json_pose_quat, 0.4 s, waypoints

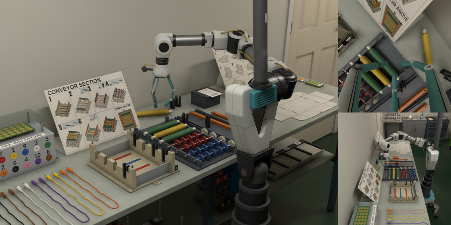R 600 -4 138, 5 4 -100, 33 -94 -2, 47, tips 0 -30 200, 26 15 200, -26 15 199. Base. Camera -1076 1432 1033, 69 -61 -39, -67 -75 1
{"arm": {"position": [0.600, -0.004, 0.138], "rotation": [0.013, -0.986, -0.166, -0.029], "gripper": 0.047, "thumb": [0.000, -0.030, 0.200], "index": [0.026, 0.015, 0.200], "middle": [-0.026, 0.015, 0.199]}, "base": [0.000, 0.000, 0.000]}

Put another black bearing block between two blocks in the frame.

{"arm": {"position": [0.668, -0.123, 0.139], "rotation": [0.009, -0.932, -0.362, -0.016], "index": [0.025, 0.014, 0.200]}}
